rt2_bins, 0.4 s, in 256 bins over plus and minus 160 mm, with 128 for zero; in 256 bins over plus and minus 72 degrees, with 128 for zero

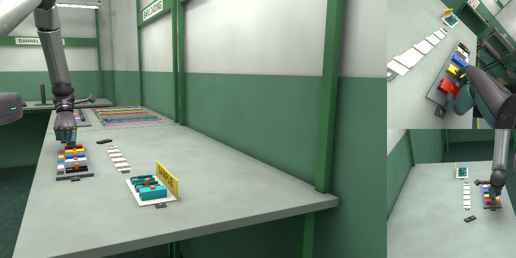R 215 320 19, 1 0 -100, 42 -91 0, 13, tips 18 27 107, 18 66 108, 6 45 63, -10 42 56, -22 41 51. Base. Camera 707 -776 302, -5 98 -19, 100 5 -1

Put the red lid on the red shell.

0 128 128 126 128 128 128 255 127 127 128 128 129 129 128 128 128 128 128 128 128 128 128 128 128 128
